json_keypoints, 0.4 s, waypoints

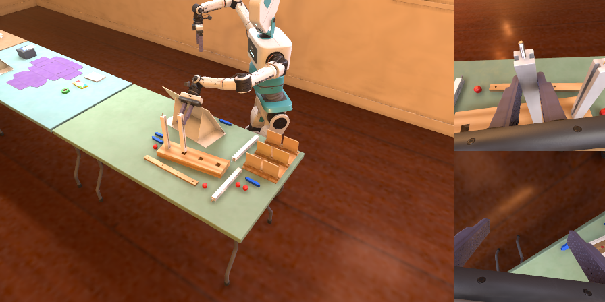R 429 -401 364, 0 0 -100, 0 100 0, 128. L 647 379 271, 50 65 -58, 80 -61 0, 25. Base. Camera 694 1839 1334, -15 -73 -66, -98 20 1
{"right": {"points": [429.4, -400.3, 483.9, 429.3, -474.6, 364.1, 429.3, -326.6, 363.7]}, "left": {"points": [587.8, 301.1, 339.9, 665.4, 365.3, 270.7, 629.3, 392.8, 270.6]}, "base": [0.0, 0.0, 0.000]}

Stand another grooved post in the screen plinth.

{"right": {"points": [429.2, -400.3, 483.9, 429.2, -474.6, 364.1, 429.1, -326.6, 363.7]}, "left": {"points": [589.1, 302.4, 334.1, 656.4, 374.4, 264.9, 640.5, 386.5, 264.9]}, "base": [-0.1, 0.0, 0.000]}
